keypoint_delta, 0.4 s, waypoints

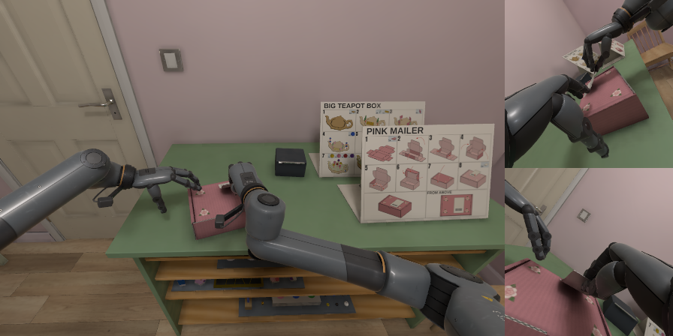R -53 383 479, -22 74 63, -20 -67 72, 0, tips 16 38 124, 24 50 125, 6 51 125, -13 47 121. L -214 422 459, 40 91 13, -80 41 -43, 96, tips 16 13 122, 29 -106 123, 6 -107 124, -18 -107 122. Base. Camera 1319, 0 57 82, 100 0 0

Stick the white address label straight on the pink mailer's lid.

R504530487t502513495i499492497m500496498r500501500 L500500500t500500500i500500500m500500500r500500500
